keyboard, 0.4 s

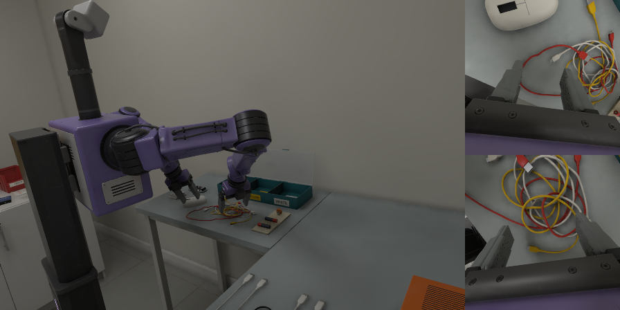R -56 515 1147, -19 89 41, 91 0 42, 93. L -234 499 1235, 33 92 21, 93 -28 -21, 57. Base. Camera 573, -3 26 96, 99 12 0

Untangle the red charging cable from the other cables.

L> d15 r5 w8 i4 e16 j1
